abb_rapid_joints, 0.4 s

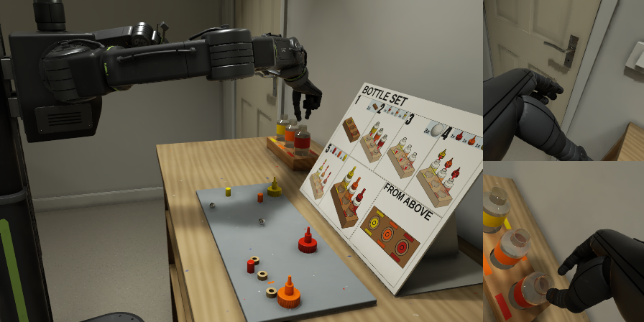R joints 100 37 -101 80 80 -53 32, 659 -161 148, 0 0 -100, 96 28 0, 11, tips 12 22 104, 12 56 105, 5 37 57, -8 35 51, -18 34 46. L joints 107 90 -97 126 -124 50 -68, 523 331 253, 55 -57 -61, -72 -70 0, 81, tips 13 10 103, 18 -89 104, 3 -90 105, -11 -90 102, -24 -88 86. Torso joints 694. Base. Camera 3 -1088 406, 42 85 -33, 89 -45 0
T_ROB_R: MoveAbsJ [99.7,37.0,-101.4,79.7,79.7,-53.2,32.4], vmax, fine, tool0;
T_ROB_R: g_MoveTo 11.3;
T_ROB_R: Set_thumb [12.4,22.5,104.2];
T_ROB_R: Set_index [12.5,55.9,105.4];
T_ROB_R: Set_middle [5.2,36.8,57.4];
T_ROB_R: Set_ring [-8.1,34.6,51.5];
T_ROB_R: Set_little [-18.2,33.5,46.1];
T_ROB_L: MoveAbsJ [107.2,89.8,-97.1,126.1,-124.2,49.9,-68.1], vmax, fine, tool0;
T_ROB_L: g_MoveTo 80.6;
T_ROB_L: Set_thumb [12.7,10.4,103.3];
T_ROB_L: Set_index [17.7,-89.1,104.2];
T_ROB_L: Set_middle [3.3,-89.6,105.2];
T_ROB_L: Set_ring [-10.5,-90.1,102.1];
T_ROB_L: Set_little [-23.7,-87.9,85.7];
Set_torso [693.9];
Set_base [0.0,0.0,0.0];

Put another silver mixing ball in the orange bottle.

T_ROB_R: MoveAbsJ [100.4,55.0,-100.6,100.5,84.3,-51.2,18.2], vmax, fine, tool0;
T_ROB_R: g_MoveTo 13.5;
T_ROB_R: Set_thumb [12.6,21.7,104.2];
T_ROB_R: Set_index [12.2,57.1,105.4];
T_ROB_R: Set_middle [5.2,36.8,59.4];
T_ROB_R: Set_ring [-8.1,33.6,54.5];
T_ROB_R: Set_little [-18.2,33.5,47.4];
T_ROB_L: MoveAbsJ [107.2,89.8,-97.2,126.1,-124.3,49.8,-68.0], vmax, fine, tool0;
T_ROB_L: Set_thumb [12.6,10.3,103.3];
T_ROB_L: Set_ring [-10.6,-90.1,102.1];
Set_base [0.0,-0.1,0.0];
